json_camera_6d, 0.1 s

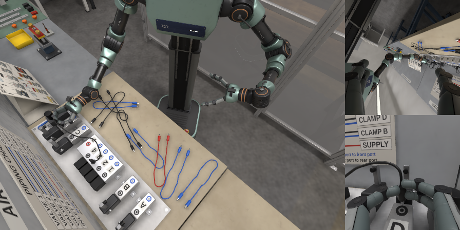R -595 37 960, -54 69 -48, -84 -50 22, 4, tips 0 -13 130, 12 6 131, -12 11 131. L 176 -121 908, -84 -20 50, -31 94 -14, 126, tips 0 75 145, 12 -74 147, -12 -74 147. Base. Camera 1780, 2 -51 -86
{"right": {"position": [-0.595, 0.037, 0.960], "rotation": [0.083, -0.521, -0.850, -0.838, -0.498, 0.223], "gripper": 0.004, "thumb": [0.000, -0.013, 0.130], "index": [0.012, 0.006, 0.131], "middle": [-0.012, 0.011, 0.131]}, "left": {"position": [0.176, -0.121, 0.908], "rotation": [0.441, 0.274, 0.855, -0.310, 0.940, -0.142], "gripper": 0.126, "thumb": [0.000, 0.075, 0.145], "index": [0.012, -0.074, 0.147], "middle": [-0.012, -0.074, 0.147]}, "base": [0.000, 0.000, 0.000]}

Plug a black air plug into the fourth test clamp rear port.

{"right": {"position": [-0.595, 0.039, 0.962], "rotation": [0.066, -0.478, -0.876, -0.838, -0.502, 0.212], "gripper": 0.000, "thumb": [0.000, 0.003, 0.120], "index": [0.012, -0.006, 0.123], "middle": [-0.012, -0.002, 0.124]}, "left": {"position": [0.176, -0.121, 0.909], "rotation": [0.440, 0.275, 0.855, -0.310, 0.940, -0.142], "gripper": 0.126, "thumb": [0.000, 0.075, 0.145], "index": [0.012, -0.074, 0.147], "middle": [-0.012, -0.074, 0.147]}, "base": [0.000, 0.000, 0.000]}
